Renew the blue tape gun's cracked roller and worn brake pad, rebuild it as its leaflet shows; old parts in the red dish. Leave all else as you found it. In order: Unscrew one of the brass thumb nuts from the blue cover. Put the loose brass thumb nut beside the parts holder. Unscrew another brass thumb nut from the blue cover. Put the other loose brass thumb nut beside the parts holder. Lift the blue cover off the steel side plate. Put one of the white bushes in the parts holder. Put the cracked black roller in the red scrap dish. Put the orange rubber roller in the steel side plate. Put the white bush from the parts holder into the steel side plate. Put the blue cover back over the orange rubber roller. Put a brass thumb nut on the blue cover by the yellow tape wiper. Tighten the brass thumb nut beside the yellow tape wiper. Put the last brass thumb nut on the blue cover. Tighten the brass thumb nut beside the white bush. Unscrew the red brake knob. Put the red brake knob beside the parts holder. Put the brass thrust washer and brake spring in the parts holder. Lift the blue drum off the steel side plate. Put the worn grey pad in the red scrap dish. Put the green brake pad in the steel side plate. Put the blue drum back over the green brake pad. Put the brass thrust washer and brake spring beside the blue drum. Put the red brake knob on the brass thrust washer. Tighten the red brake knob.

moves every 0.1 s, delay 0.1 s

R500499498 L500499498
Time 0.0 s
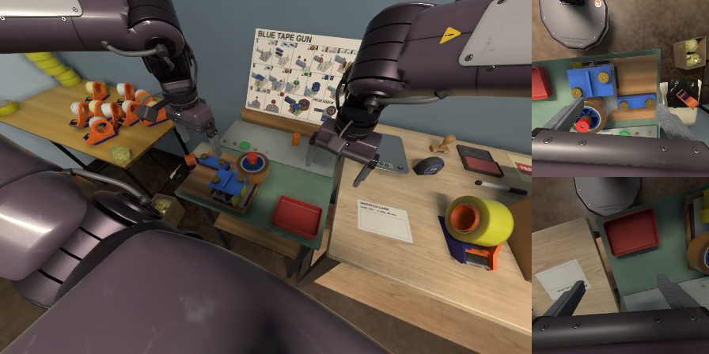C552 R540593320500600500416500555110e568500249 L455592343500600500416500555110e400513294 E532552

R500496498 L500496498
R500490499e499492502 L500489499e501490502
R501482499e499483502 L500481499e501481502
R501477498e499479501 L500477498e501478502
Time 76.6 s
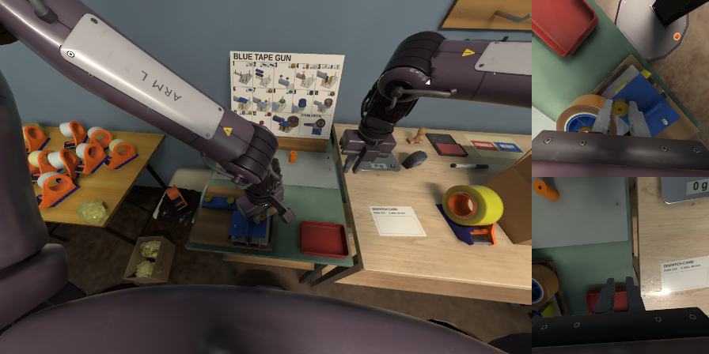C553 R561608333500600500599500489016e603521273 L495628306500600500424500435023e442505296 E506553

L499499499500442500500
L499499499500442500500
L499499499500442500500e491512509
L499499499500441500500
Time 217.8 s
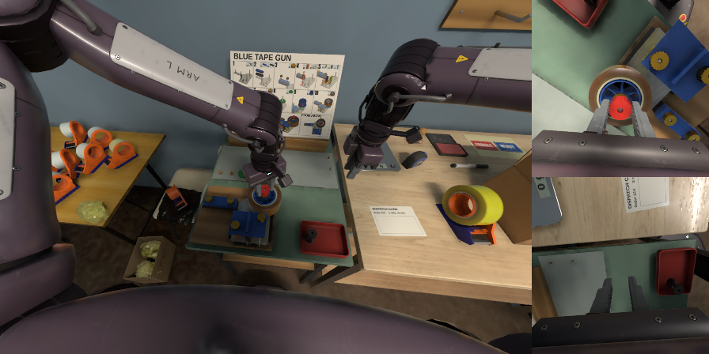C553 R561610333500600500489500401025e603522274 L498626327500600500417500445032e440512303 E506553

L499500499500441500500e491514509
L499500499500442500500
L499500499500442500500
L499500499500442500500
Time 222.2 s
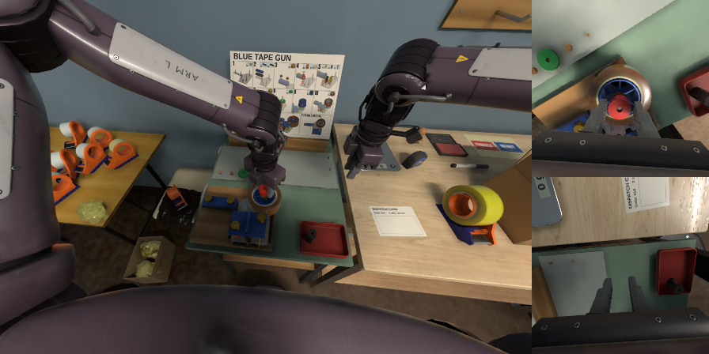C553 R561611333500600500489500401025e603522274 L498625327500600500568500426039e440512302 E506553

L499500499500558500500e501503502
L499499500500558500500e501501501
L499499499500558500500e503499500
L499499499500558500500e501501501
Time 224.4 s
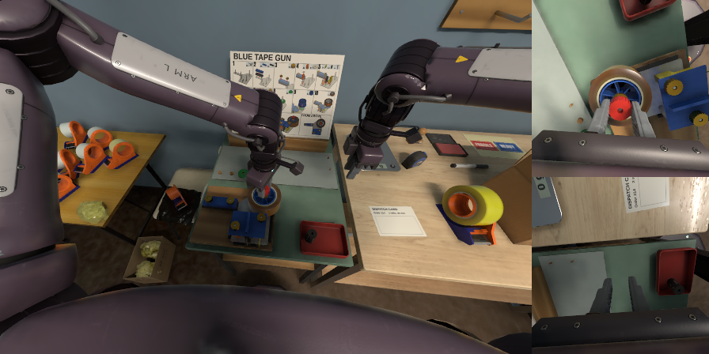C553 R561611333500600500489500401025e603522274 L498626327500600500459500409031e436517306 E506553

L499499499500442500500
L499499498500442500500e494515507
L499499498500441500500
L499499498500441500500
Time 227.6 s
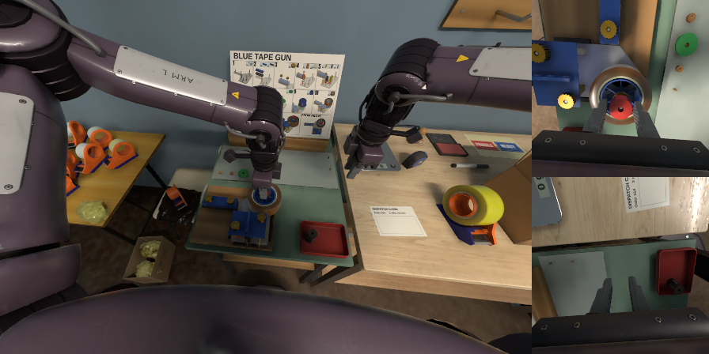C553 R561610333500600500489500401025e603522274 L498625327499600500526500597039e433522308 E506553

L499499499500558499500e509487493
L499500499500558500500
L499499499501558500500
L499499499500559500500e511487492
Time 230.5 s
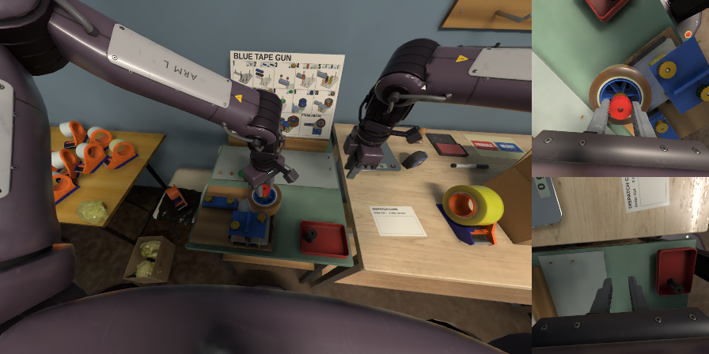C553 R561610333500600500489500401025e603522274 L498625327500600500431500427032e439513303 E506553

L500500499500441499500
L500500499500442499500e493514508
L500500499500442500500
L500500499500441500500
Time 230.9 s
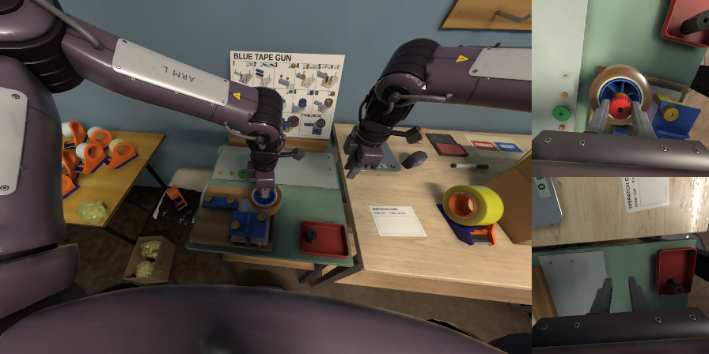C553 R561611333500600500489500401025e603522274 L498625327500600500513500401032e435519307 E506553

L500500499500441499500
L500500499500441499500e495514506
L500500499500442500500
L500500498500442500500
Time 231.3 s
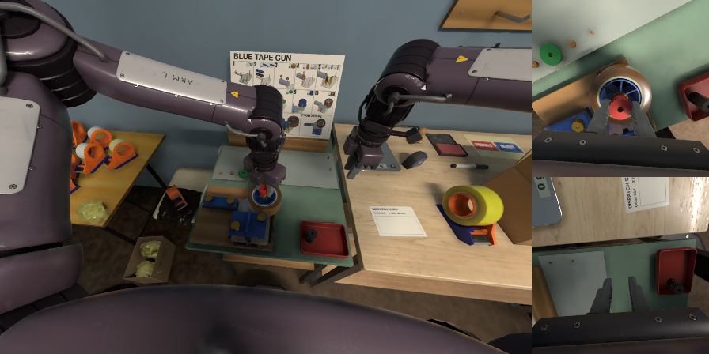C553 R561611333501600500489500401025e603522274 L498625327500600500586500449032e432526310 E506553

L500500498500441500500
L500500498500441500500e499506502
L500500498500442500500e501500500
L500500498500442500500e501503501
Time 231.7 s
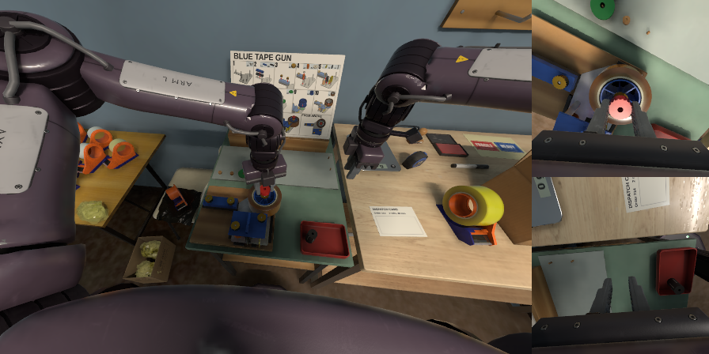C553 R561611333501600500489500401025e603522274 L498625327500600500593500536032e430530311 E506553

L500500498500441500500e501501501
L500500499500441500500
L500500499500442500500e502499500
L500500499500442500500
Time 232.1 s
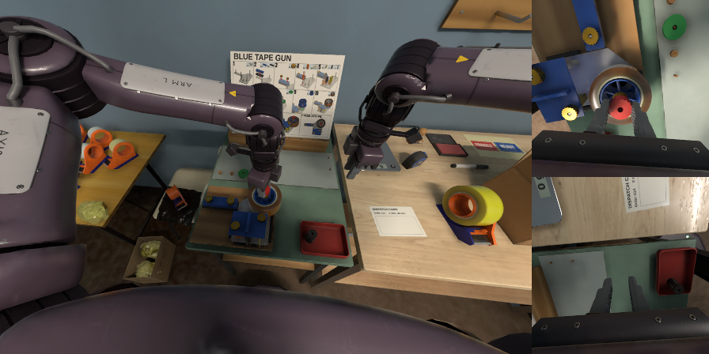C553 R561611333501600500489500401025e603522274 L498625327500600500530500595032e430531312 E506553

L500500499500441500500e502499500
L500500499500441500500e502499500
L500500499500442500500e502499500
L500500499500441500500e501501501
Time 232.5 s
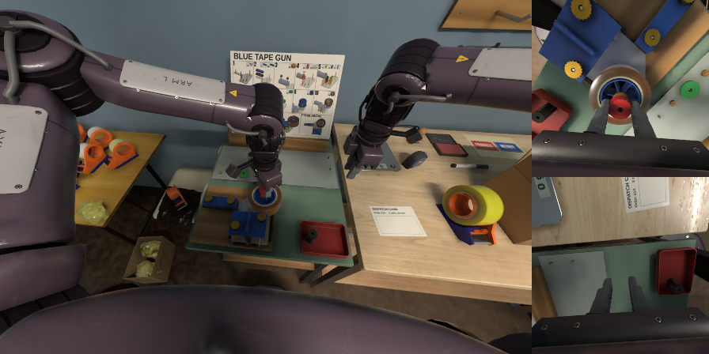C553 R561610333501600500489500401025e603522274 L498625327500600500444500583032e430530311 E506553

L500500499500445500514
L500500499500466499507
hold
hold
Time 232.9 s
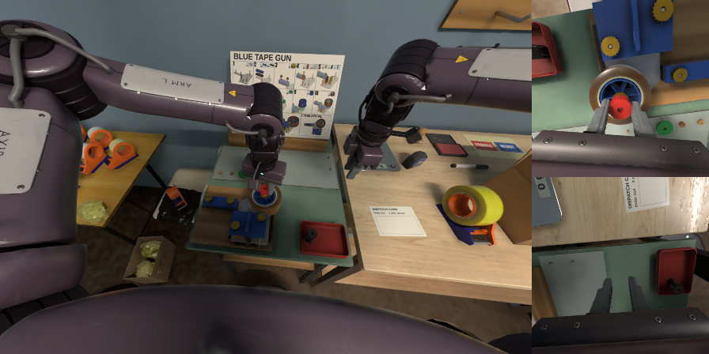C553 R561611333501600500489500401025e603522274 L498625327500600500406500534035e429532312 E506553

L500499499500504500500
L499499499500524500500e504493498
L499499499500546500500
L499499499500555500500
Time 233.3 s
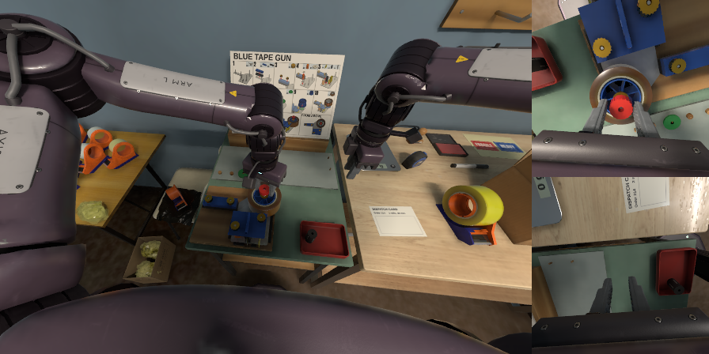C553 R561611333500600500489500401025e603522274 L498625327500600500417500556039e430531312 E506553

L499499499500556500500e506488496
L499499499500557500500
L499499499501557500500e507487495
L499500498500556500500
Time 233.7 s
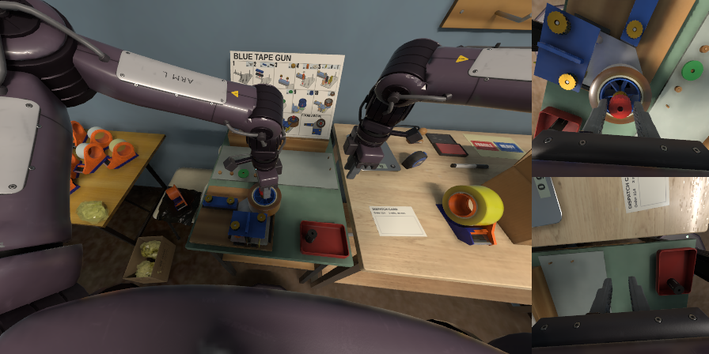C553 R561611333500600500489500401025e603522274 L498625327500600500490500599039e432525310 E506553

L499499498500557500500e508487494
L499499499500557499500
L499499500500556499500e508487493
L499500499500556500500
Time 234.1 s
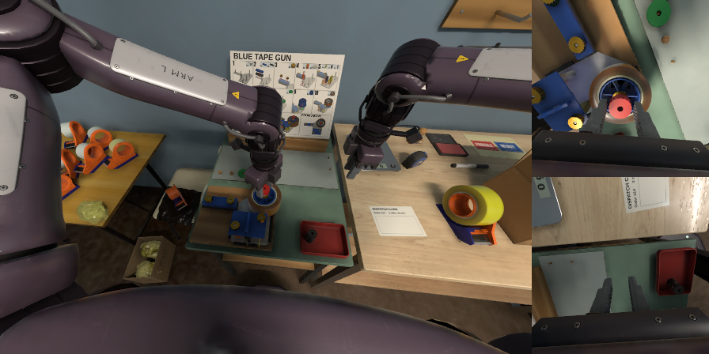C553 R561610333500600500489500401025e603522274 L498625327500600500569500572039e434519307 E506553

L499499499501557500500
L499499499501557500500e511488493
L499500499500557500500e507493496
L499500499500557500500e503498499
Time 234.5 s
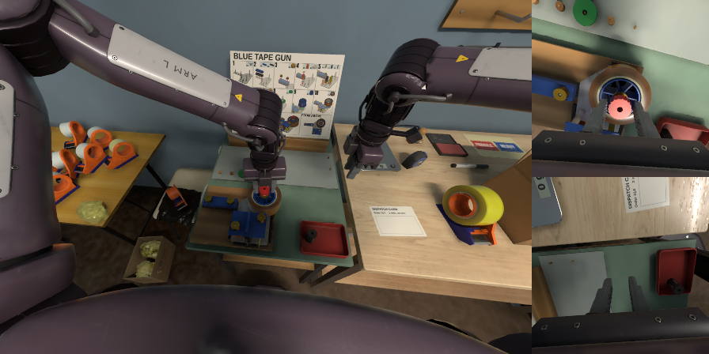C553 R561610333500600500489500401025e603522274 L498625327500600500600500493039e438513303 E506553

L499499499500552500484e500502501
L499499499500532499500
L499499499500511499500
L499499499
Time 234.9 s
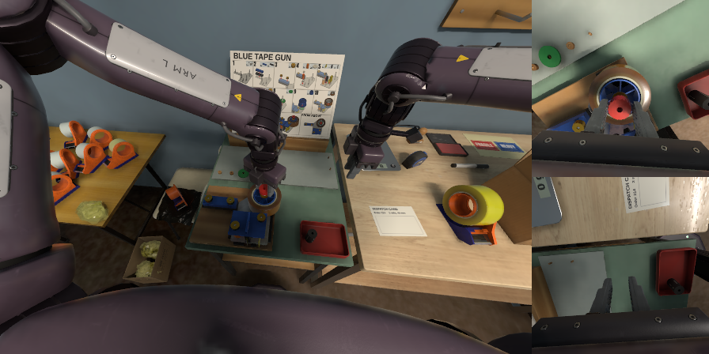C553 R561610333500600500489500401025e603522274 L498625327500600500578500437032e438513303 E506553

hold
L500499499500500500500
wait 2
L500499499500476500500
L500499499500451500500
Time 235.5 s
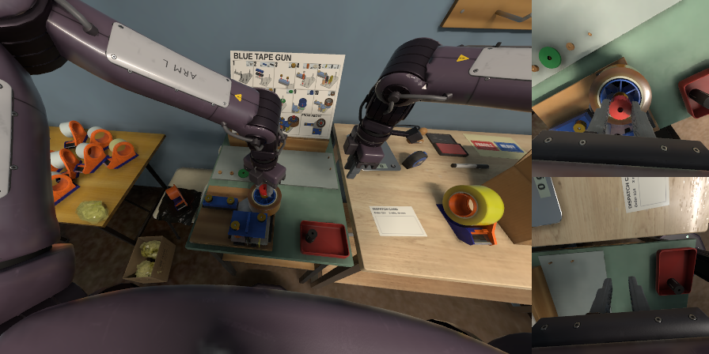C553 R561610333500600500489500401025e603522274 L498625327500600500577500436032e439513303 E506553

L500499499500443500500
L500499499500443500500e494514508
L500499499500443500500
L500499499500443500500
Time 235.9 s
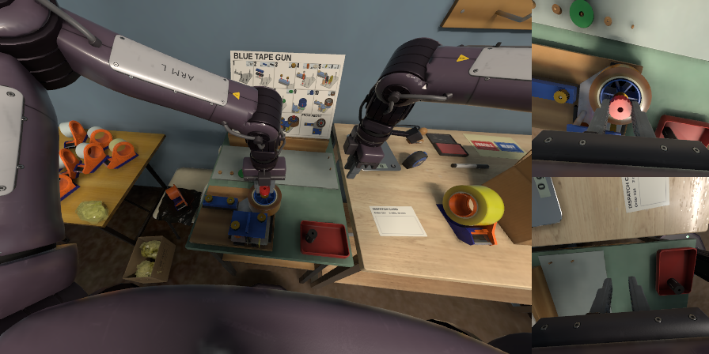C553 R561610333501600500489500401025e603522274 L498625327500600500599500510031e435519306 E506553

L500499499500443500500e495514507
L500499499500443500500
L500499499500443500500
L500499499500443500500e497514506
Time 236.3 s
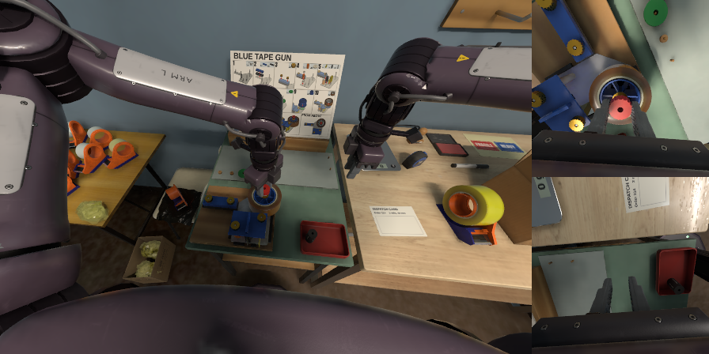C553 R561610333501600500489500401025e603522274 L498625327500600500556500583031e432525309 E506553

L500499499500443500500
L500500498500443500500e497513505
L500500499500443499500e500503501
L500499499500444499500e500500500
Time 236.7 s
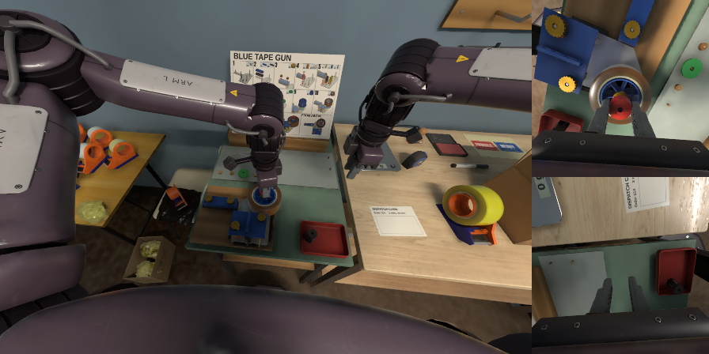C553 R561610333500600500489500401025e603522274 L498625327499600500472500596031e430531312 E506553

L500499499500444500500
L500499499500447500500e498511504
L500498499500467499500
L500497499500489499500
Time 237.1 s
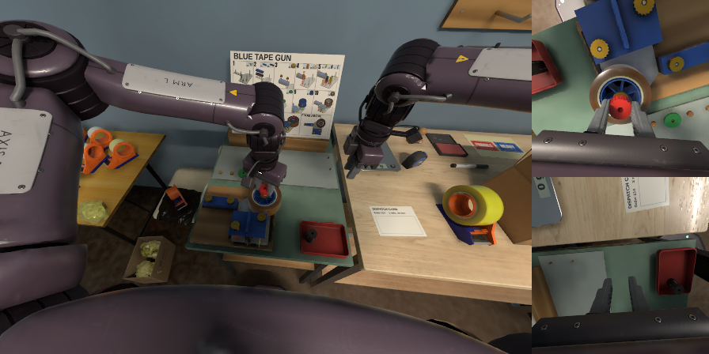C553 R561611333500600500489500401025e603522274 L498625327499600500410499543031e430533312 E506553

hold
L499498499500500500500
hold
hold
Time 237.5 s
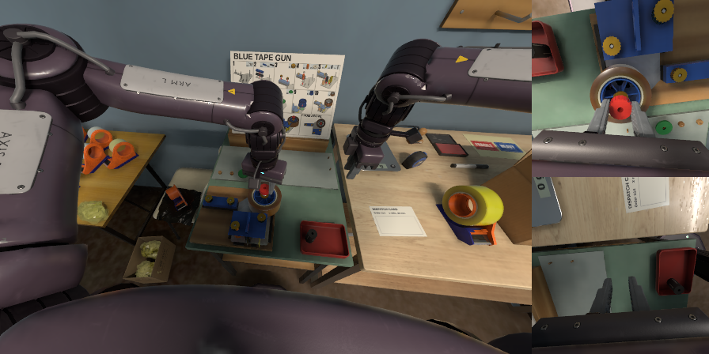C553 R561611333500600500489500401025e603522274 L498624327500600500406500534031e429533312 E506553

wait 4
L499500499
hold
hold
hold
L499494498e502493498
L498488499500501500500e502487495
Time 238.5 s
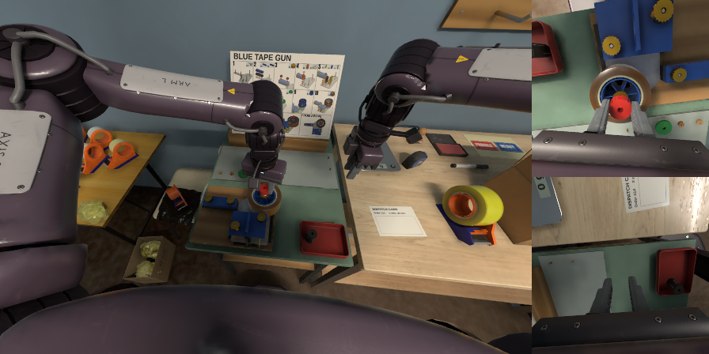C553 R561611333500600500489500401025e603522274 L498624327500600500406500534031e429533312 E506553

L495485504500505500500e500484493
L489487509500511500500e496486493
L480491519500522500500e491490494
L471497528500531500500e488494494
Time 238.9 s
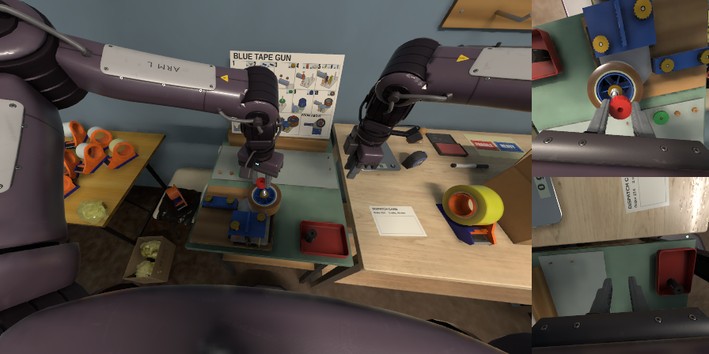C553 R561610333500600500489500401025e603522274 L495618331500600500411500546031e427526309 E506553

L466500533500536500500e489495494
L465499536501539500500e490498496
L464499536501540500500
L465500535501540500500
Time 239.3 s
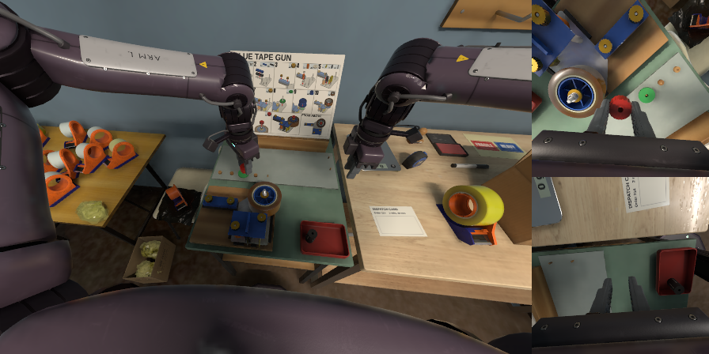C553 R561610333501600500489500401025e603522274 L481618346500600500449500586032e422524306 E506553

L467504533501538500500
L470510530501534501500e501511506
L478521522501526501500e501520510
L487529513500516500500e501524511
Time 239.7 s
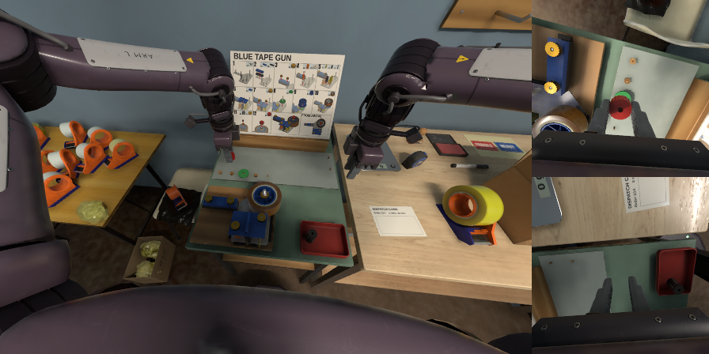C553 R561610333501600500489500401025e603522274 L467622361500600500501500600031e420525307 E506553

L494525505500507500500e500522509
L498516500501502500500e500516506
L500507498
hold
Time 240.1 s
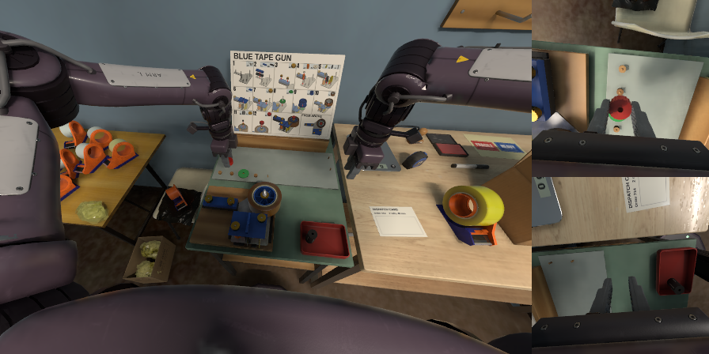C553 R561611332501600500489500401025e603522273 L465631363500600500511500599031e419534309 E506553

L500500498
hold
hold
hold
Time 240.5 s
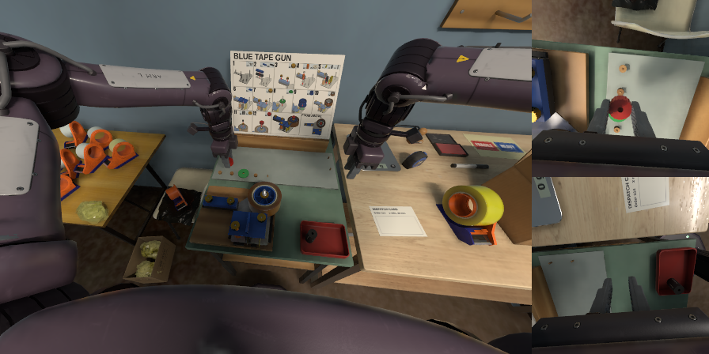C553 R561610333501600500489500401025e603522274 L465632363500600500511500599031e419534310 E506553

L500506499
L500515499
L500525499e504520507
L500529500e504525508
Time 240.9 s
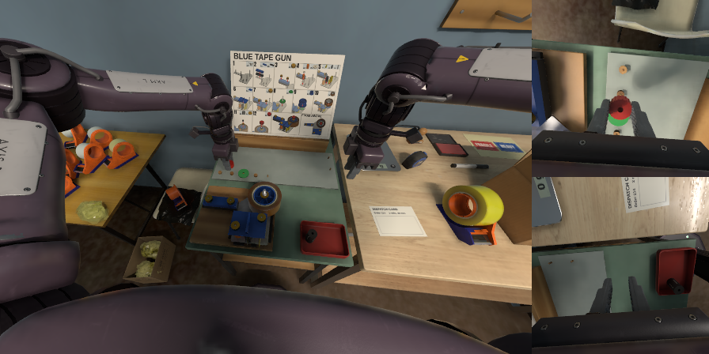C553 R561610333501600500489500401025e603522274 L465636363500600500511500599031e419536311 E506553

L499525499
L500515499
L500507498
hold
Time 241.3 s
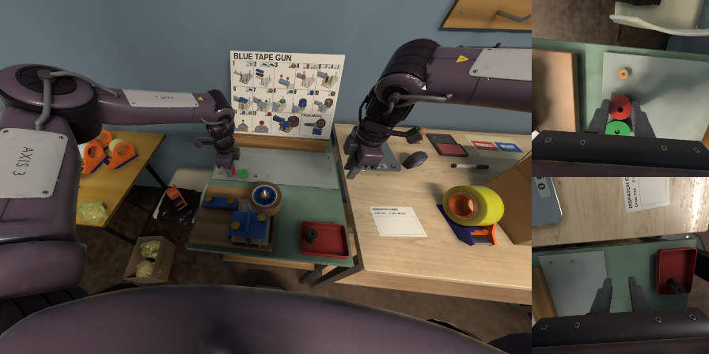C553 R561611332501600500489500401025e603522273 L465646363500600500511500599031e420544312 E506553

hold
hold
L499499499500500500514
L499499499500500500510
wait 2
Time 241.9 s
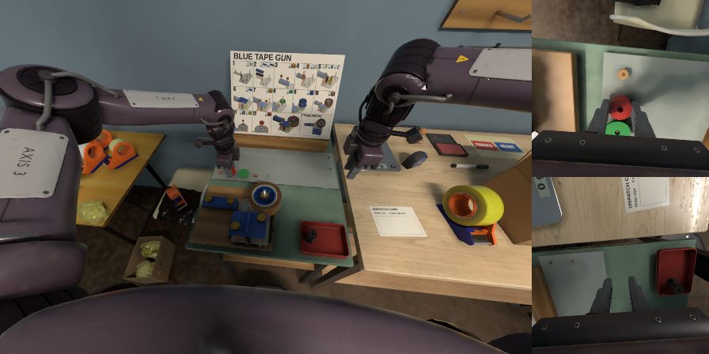C553 R561611333501600500489500401025e603522274 L465646363500600500511500599031e420544313 E506553

hold
hold
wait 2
L500497499
L500495499
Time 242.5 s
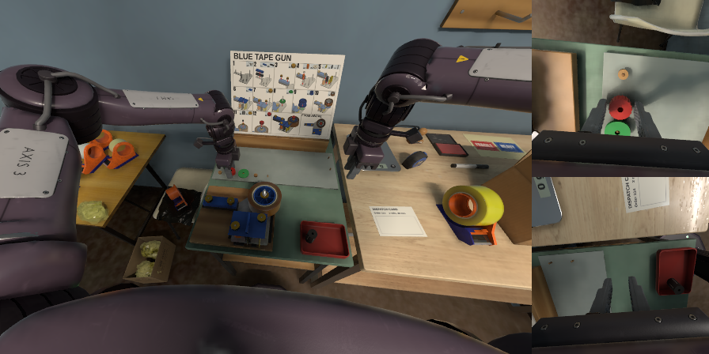C553 R561611333501600500489500401025e603522274 L465646363500600500511500599041e420544313 E506553

L500490498
L500484498
L500469498
L501456497500500500494
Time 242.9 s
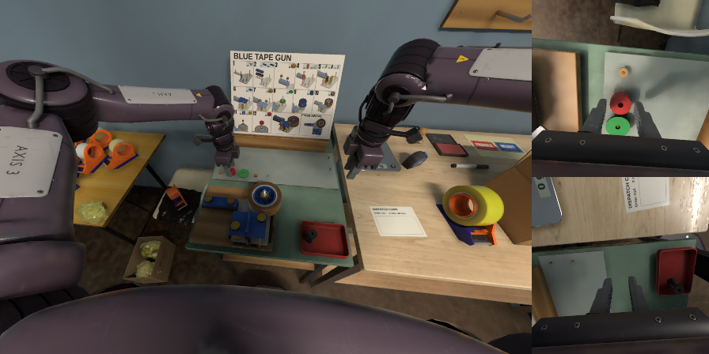C553 R561611332501600500489500401025e603522274 L465642363500600500511500599041e419542312 E506553

L508450491
L514452483e504475493
L524461473e508474493
L531473465e511477494
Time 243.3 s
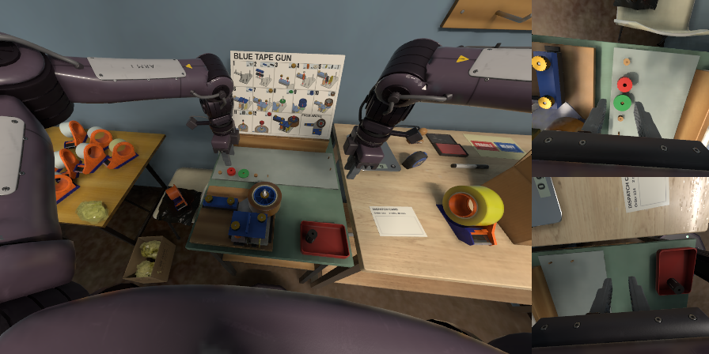C553 R561611332501600500489500401025e604522274 L468622360500600501511499599039e417531308 E506553

L535486461e512487498
L537494460e514494502
L537498459e519490501
L536500460e522490501
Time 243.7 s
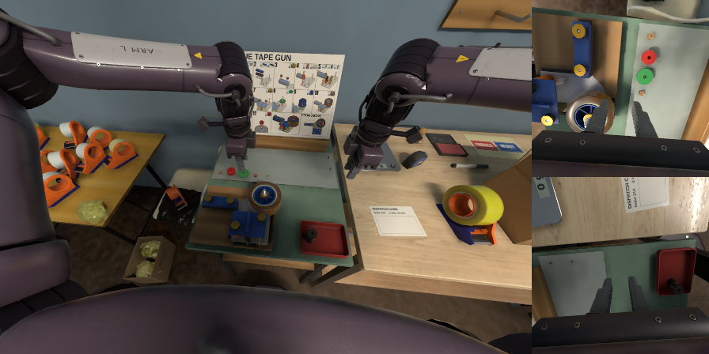C553 R561610333500600500489500401025e603522274 L483614344500600501511499599035e421524307 E506553

L531502465
L524504474
L512509485
L503512494
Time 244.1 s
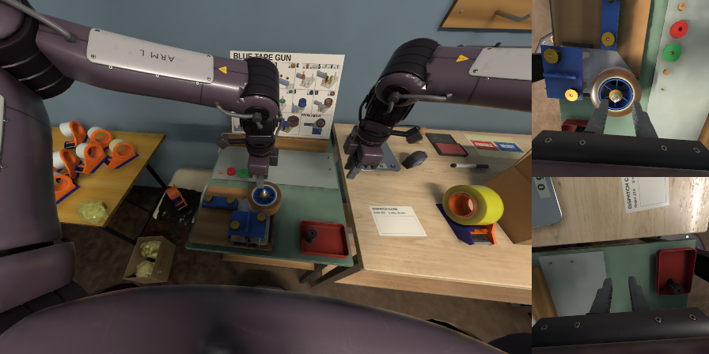C553 R561610333500600500489500401025e603522274 L496615329500600501511499599035e429522307 E506553

L499508498
L499503499
hold
hold
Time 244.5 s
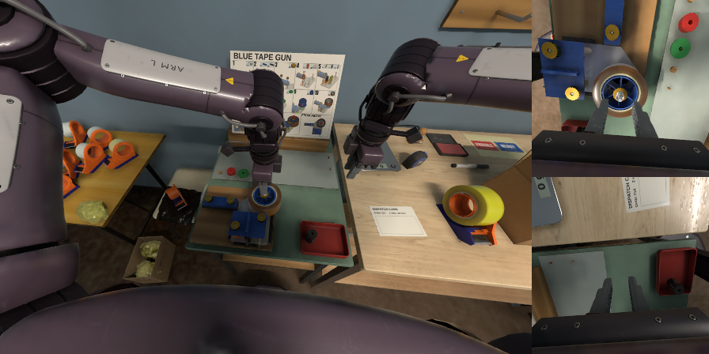C553 R561610333501600500489500401025e603522274 L498619327500600500511500599035e430524308 E506553

L499505499
L499512499
L499521499
L499527499
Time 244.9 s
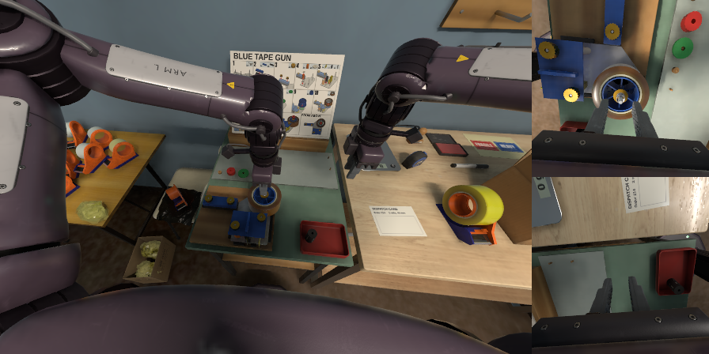C553 R561610333500600500489500401025e603522274 L498621327500600500511500599035e430525309 E506553

L499523499e506511506
L499515499e505506503
L499507499
hold
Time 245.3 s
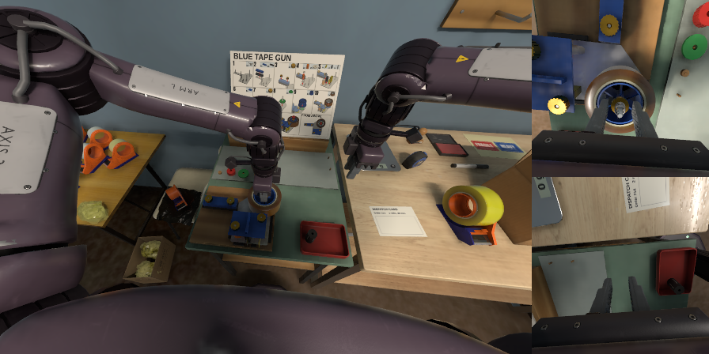C553 R561611333500600500489500401025e603522274 L498631327500600500511500599035e432530311 E506553

hold
L499499499500500500483
hold
hold
hold
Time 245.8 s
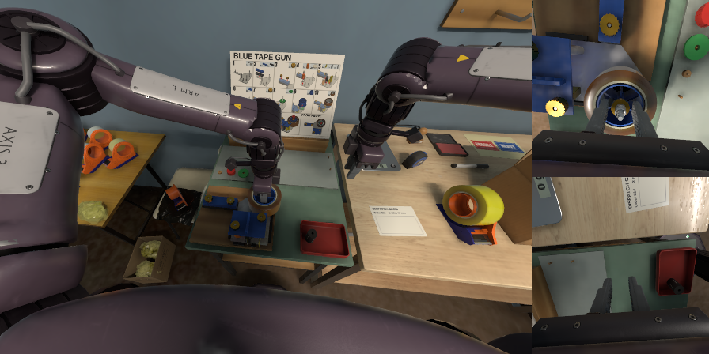C553 R561610333500600500489500401025e603522274 L498632327500600500511500599035e432530312 E506553

hold
hold
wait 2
L500494499
L500487499
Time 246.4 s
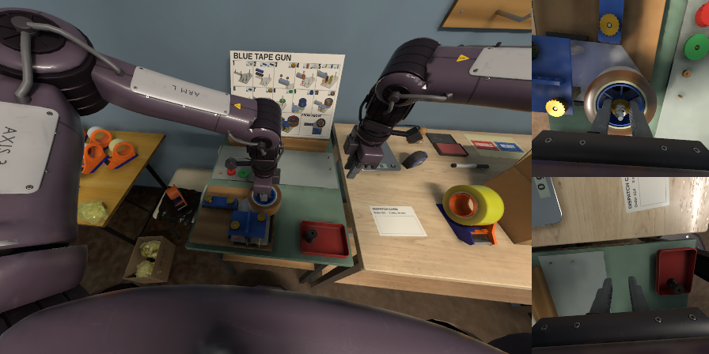C553 R561610333500600500489500401025e603522274 L498632327500600500511500599027e432530312 E506553

L499478499
L498473500
L492476504
L484483511
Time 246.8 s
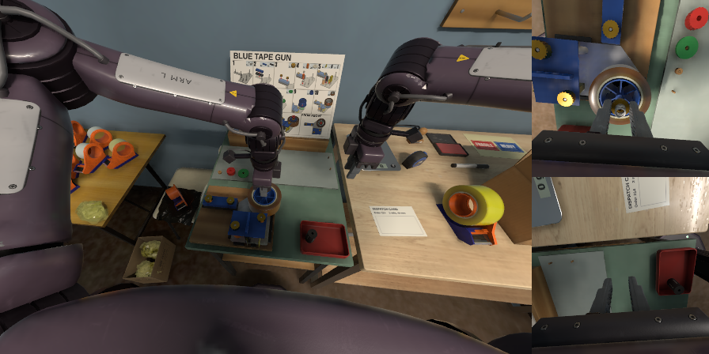C553 R561610333500600500489500401025e603522274 L498623327500600500511500599027e431526310 E506553

L472492521
L461498529e479498494
L456500534e479499493
L455499535e482501494
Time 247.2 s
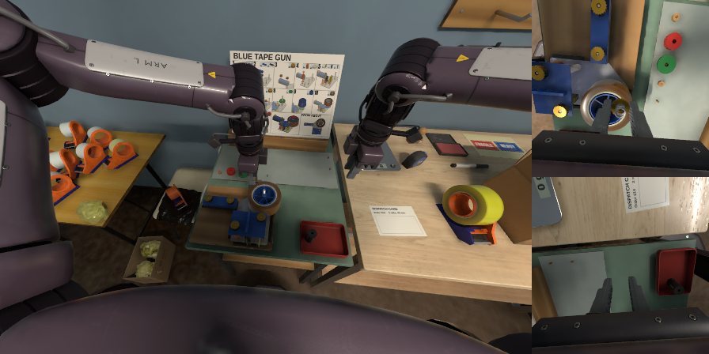C553 R561610333500600500489500401025e603522274 L486619337500600500511500599027e422524307 E506553

L455499534e485503496
L455500534e489503497
L456504534e494505500
L459510532e496510503
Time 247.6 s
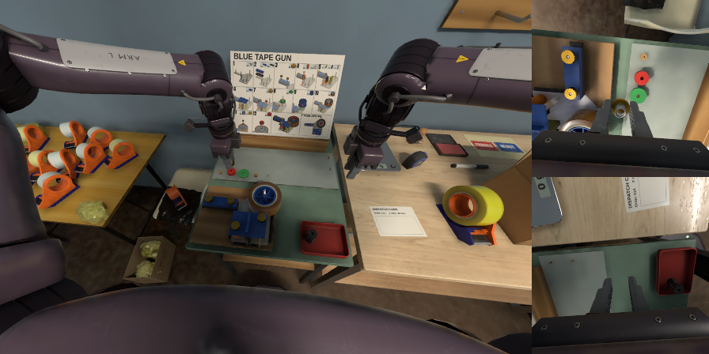C553 R561610333501600500489500401025e603522274 L467619353500600500511500599027e415525304 E506553

L469523524e497522509
L480533515e496531511
L490530506e497528509
L497521500
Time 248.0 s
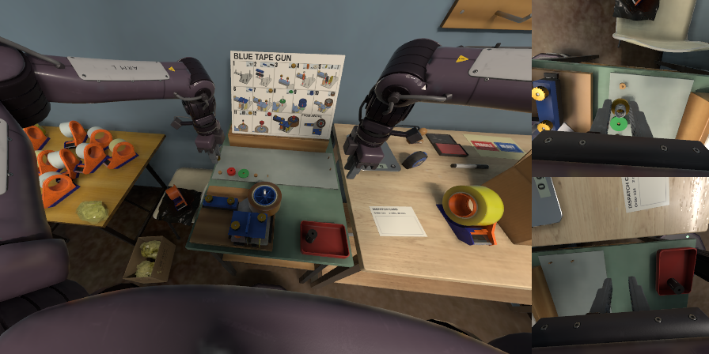C553 R561611333501600500489500401025e603522274 L453629364500600500511500599027e412533307 E506553

L500509498
L501502498
hold
hold
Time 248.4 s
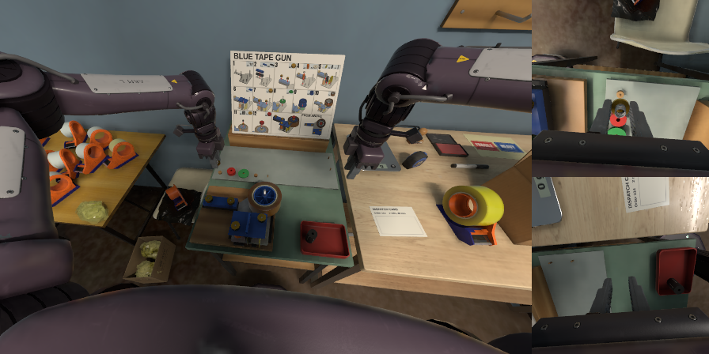C553 R561610332501600500489500401025e603522274 L452635365500600500511500599027e412537308 E506553

hold
L500499499
hold
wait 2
L500505499
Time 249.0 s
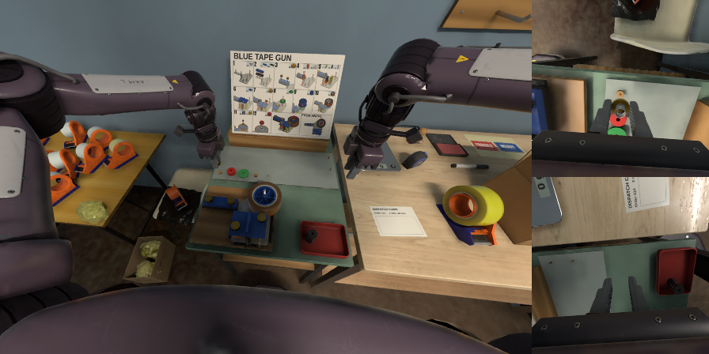C553 R561611333501600500489500401025e603522274 L453635365500600500511500599027e412537308 E506553

L500513499
L500521499
L500525499e502522506
L500521498
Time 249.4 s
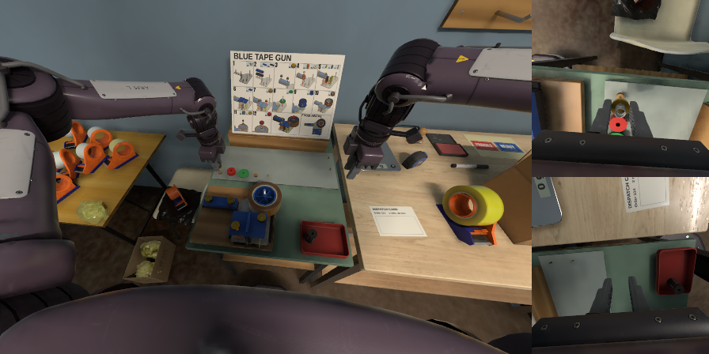C553 R561610333501600500489500401025e603522274 L453640365500600500511500599027e412540309 E506553

L499514498
L500505499
L500501499
hold
